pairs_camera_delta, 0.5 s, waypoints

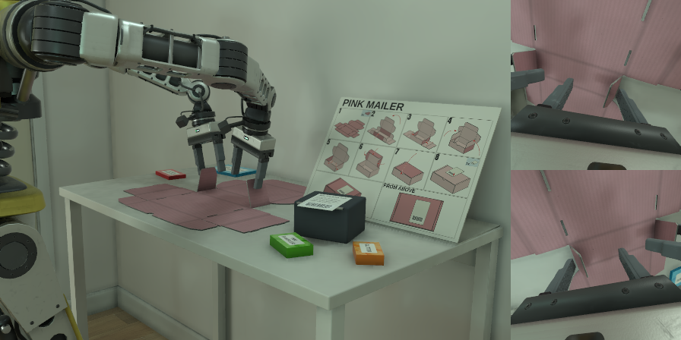R -22 17 1463, -17 91 38, -64 -39 66, 80. L -118 -3 1571, 16 99 0, -64 11 76, 80. Base. Camera 1172, 0 -98 -19

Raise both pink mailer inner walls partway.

R: position x=+20 y=+28 z=-103 rotation rx=-6.2 ry=+1.1 rz=-5.5 | L: position x=-104 y=+1 z=+34 rotation rx=+6.7 ry=-1.1 rz=+5.8 | base forward=+0 left=+0 turn_left=+0.0
